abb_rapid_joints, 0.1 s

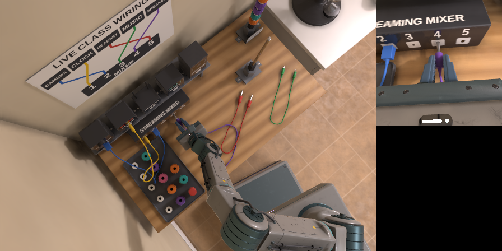R joints -57 58 -33 110 4 -29 -147, 638 273 31, 78 16 -60, 21 -98 2, 13. Torso joints 485. Camera 456 333 1206, 13 -7 -99, -45 -89 0
MoveAbsJ [-56.7,57.5,-33.1,109.9,3.5,-28.6,-147.4], vmax, fine, tool0;
g_MoveTo 13.4;
Set_torso [484.9];

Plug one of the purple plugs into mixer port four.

MoveAbsJ [-55.9,57.8,-33.0,108.3,3.0,-27.5,-147.3], vmax, fine, tool0;
g_MoveTo 0.0;
